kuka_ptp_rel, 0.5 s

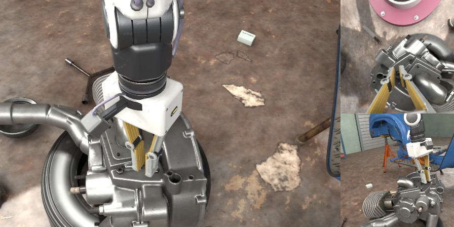R joints 40 100 78 -52 10 43, 316 -301 345, -13 -7 -99, 52 85 -12, 13. Camera 24 -275 871, 60 -11 -79, -4 -99 10

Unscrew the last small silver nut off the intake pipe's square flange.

PTP_REL {A1 0.39, A2 1.96, A3 -2.34, A4 3.29, A5 0.34, A6 -4.19}
GRIP(28.0)
